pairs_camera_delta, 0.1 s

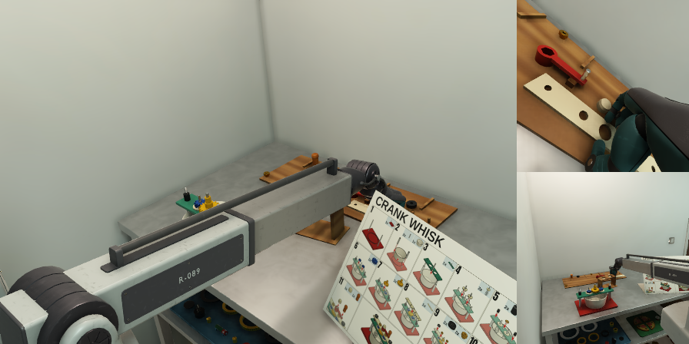R 355 134 1449, 11 88 47, 75 -39 54, 12, tips 17 25 104, 17 71 105, 7 32 76, -8 29 69, -16 30 60. Base. Camera 1701, -11 -88 -47

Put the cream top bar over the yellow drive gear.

position x=+0 y=+1 z=+1 rotation rx=+0.0 ry=-0.1 rz=+0.0 grip=-12 thumb thumb_x=+0 thumb_y=+5 thumb_z=-1 index index_x=+1 index_y=-5 index_z=-1 middle middle_x=+0 middle_y=+0 middle_z=-4 ring ring_x=+0 ring_y=+0 ring_z=-5 little little_x=+0 little_y=+1 little_z=-1 | base forward=+0 left=+0 turn_left=+0.0
